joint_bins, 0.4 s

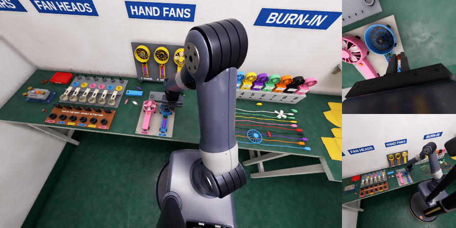R joints -30 40 101 -1 39 31, 407 199 86, 0 -1 -100, 0 -100 1, 11. Torso joints 535. Base. Camera 7 162 743, 49 6 -87, 11 -99 0

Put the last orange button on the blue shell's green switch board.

108 144 120 128 120 148 21 128 128 128 128
